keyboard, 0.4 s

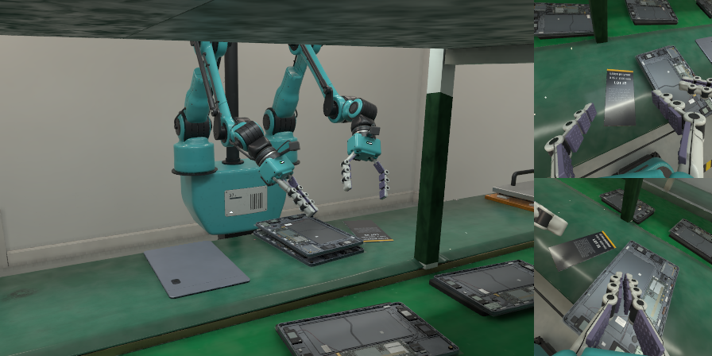R 106 332 1094, 60 66 -44, -59 1 -81, 3. L 264 306 1169, -6 78 -63, -92 -28 -27, 100. Camera 403, 0 22 97, 100 0 0

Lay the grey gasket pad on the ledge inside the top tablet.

R> a29 f15 w39 e5 x3 L> d2 f12 s7 k2 e6 l12
